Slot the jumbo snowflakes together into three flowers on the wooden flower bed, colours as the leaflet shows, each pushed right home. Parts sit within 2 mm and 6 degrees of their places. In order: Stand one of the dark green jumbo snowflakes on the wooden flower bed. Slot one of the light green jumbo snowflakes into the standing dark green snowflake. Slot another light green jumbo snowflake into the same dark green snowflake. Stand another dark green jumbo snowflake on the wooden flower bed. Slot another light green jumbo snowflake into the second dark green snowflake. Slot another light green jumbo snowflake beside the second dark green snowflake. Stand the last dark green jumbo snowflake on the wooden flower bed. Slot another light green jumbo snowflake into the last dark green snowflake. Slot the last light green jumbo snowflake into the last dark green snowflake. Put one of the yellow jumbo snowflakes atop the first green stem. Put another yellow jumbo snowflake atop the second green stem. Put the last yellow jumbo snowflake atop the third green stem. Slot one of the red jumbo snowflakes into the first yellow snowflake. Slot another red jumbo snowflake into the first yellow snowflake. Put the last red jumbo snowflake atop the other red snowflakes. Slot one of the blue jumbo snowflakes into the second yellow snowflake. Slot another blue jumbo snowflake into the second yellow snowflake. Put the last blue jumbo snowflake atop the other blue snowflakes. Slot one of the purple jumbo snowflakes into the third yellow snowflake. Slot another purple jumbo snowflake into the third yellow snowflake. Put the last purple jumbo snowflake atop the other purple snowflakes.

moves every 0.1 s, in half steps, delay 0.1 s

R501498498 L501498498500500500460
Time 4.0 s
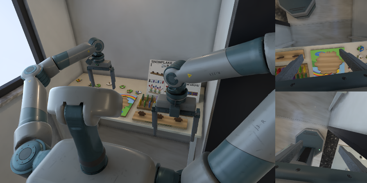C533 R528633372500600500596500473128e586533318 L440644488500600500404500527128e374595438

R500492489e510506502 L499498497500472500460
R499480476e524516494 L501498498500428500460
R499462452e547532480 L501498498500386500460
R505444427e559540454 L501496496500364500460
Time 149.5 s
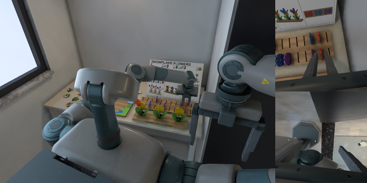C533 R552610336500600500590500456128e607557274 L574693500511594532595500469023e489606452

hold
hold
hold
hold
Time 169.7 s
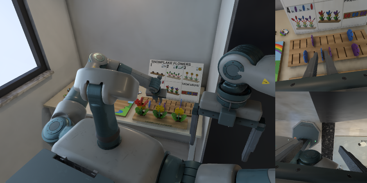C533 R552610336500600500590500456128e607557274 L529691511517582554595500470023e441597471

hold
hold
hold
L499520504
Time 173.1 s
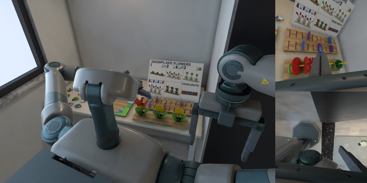C533 R552610336500600500590500456128e607558274 L509667493567564539574437477004e381605465

L531532465496502488500
L532532478
L522524487
L516516493
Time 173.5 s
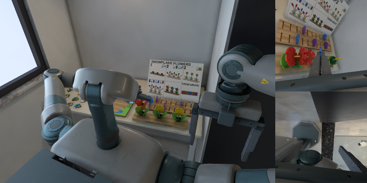C533 R552610336500600500590500456128e607557274 L512670487573558537567429478004e380614466

hold
L503504497
hold
hold
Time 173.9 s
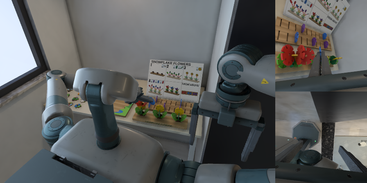C533 R552610336500600500590500456128e607557274 L514673486573557537567429478004e382616467

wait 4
L501498498
hold
hold
hold
L507502494
L514508491
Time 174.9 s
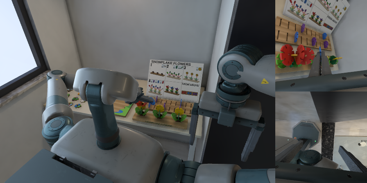C533 R552610336500600500590500456128e607557274 L515673486573557537567429478004e382616467

L521516489e528510511
L523520490
L523522492
L521522491
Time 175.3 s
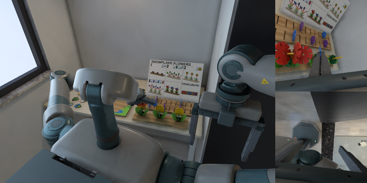C533 R552610336500600500590500456128e607558274 L518675485573557537567429478004e386618468

L514516493
hold
hold
hold
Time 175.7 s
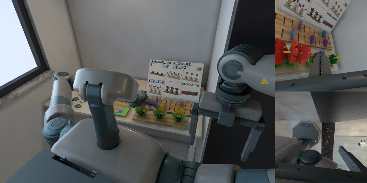C533 R552610336500600500590500456128e607558274 L520678484573557537566429478004e389620469

hold
L505508498
L508512497
L508514497
hold
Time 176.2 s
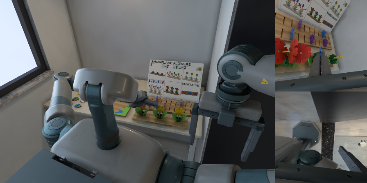C533 R552610336500600500590500456128e607558274 L521678484574557537566428478004e389621469

hold
hold
hold
hold
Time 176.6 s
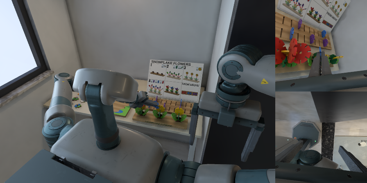C533 R552610336500600500590500456128e607558274 L521679484574556537566428478004e389622469

L503508497
L504510495
hold
hold
hold
